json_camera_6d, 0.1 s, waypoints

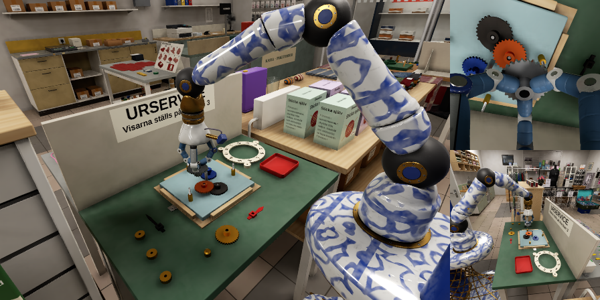R -83 50 756, 1 87 49, -87 25 -42, 14, tips 0 -15 132, 13 7 132, -13 7 132. Base. Camera 549, -2 -87 -49
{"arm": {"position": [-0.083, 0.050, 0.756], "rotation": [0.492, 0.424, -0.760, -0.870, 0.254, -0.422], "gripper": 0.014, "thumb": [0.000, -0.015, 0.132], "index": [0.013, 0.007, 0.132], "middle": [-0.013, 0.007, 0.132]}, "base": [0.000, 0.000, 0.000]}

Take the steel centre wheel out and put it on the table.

{"arm": {"position": [-0.102, 0.117, 0.691], "rotation": [0.491, 0.417, -0.765, -0.871, 0.259, -0.418], "gripper": 0.000, "thumb": [0.000, -0.004, 0.124], "index": [-0.003, -0.002, 0.120], "middle": [0.003, -0.002, 0.119]}, "base": [0.001, 0.000, 0.000]}
